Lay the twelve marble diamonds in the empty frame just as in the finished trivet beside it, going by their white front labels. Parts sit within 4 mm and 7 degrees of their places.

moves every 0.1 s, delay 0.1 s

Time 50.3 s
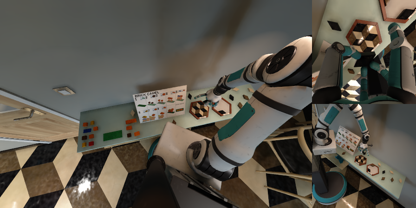C565 R604690342499600500487500401031t500474633i589471645m514519633r487518633l411471645e576543288

R556528521501512499500
R556527521500505499500
R556527521
R556528521
R555528521
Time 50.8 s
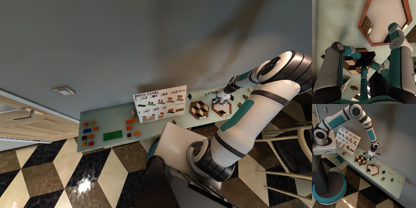C565 R633705353499600499471499404031t500474633i589471645m514519633r487518633l411471645e594561300

R554527520
R548524518
R541520515
R530515511
R521510507
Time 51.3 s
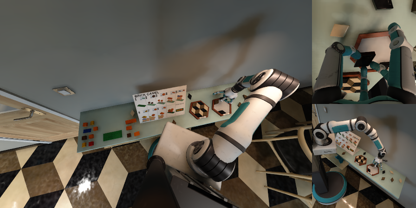C565 R657717362499600499472499404031t500474633i589471645m514519633r487518633l411471645e608584306

R510505504
R503501501
hold
hold
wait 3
R498498499
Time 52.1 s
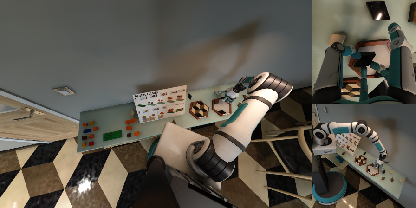C565 R663721364500600500472500404031t500474633i589471645m514519633r487518633l411471645e611591307

hold
R499499499
hold
hold
R500503498
